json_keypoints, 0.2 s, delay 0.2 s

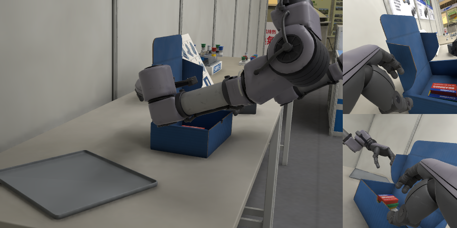R 232 -63 934, 17 67 -72, 53 55 64, 47, tips 15 16 124, 23 78 126, 5 77 125, -14 79 122, -35 78 109. L 321 188 973, 13 -62 -78, -68 52 -52, 50, tips 15 -14 124, 23 -79 125, 5 -79 126, -14 -79 122, -35 -80 109. Base. Camera -268 1232 1242, 46 -85 -24, -88 -48 3
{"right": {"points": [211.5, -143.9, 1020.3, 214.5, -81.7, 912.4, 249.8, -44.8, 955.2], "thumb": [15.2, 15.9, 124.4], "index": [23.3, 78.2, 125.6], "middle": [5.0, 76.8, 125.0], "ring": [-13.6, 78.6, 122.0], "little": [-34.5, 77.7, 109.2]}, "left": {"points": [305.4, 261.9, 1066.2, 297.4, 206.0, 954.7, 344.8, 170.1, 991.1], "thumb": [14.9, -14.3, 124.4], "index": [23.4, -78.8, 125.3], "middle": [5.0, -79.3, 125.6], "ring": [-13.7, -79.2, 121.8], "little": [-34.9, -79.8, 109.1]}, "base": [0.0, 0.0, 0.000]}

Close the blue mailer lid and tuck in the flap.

{"right": {"points": [209.7, -135.1, 992.8, 219.0, -69.6, 889.2, 248.5, -41.3, 923.4], "thumb": [15.2, 20.7, 124.4], "index": [22.8, 69.2, 125.6], "middle": [5.0, 71.2, 125.6], "ring": [-13.2, 69.7, 122.0], "little": [-32.9, 71.0, 109.2]}, "left": {"points": [357.3, 272.7, 1076.7, 320.1, 209.7, 975.3, 378.1, 177.4, 998.6], "thumb": [15.0, -13.9, 124.4], "index": [23.5, -79.0, 125.3], "middle": [5.0, -79.5, 125.6], "ring": [-13.9, -79.7, 121.9], "little": [-34.8, -79.6, 109.0]}, "base": [0.1, 0.0, 0.000]}
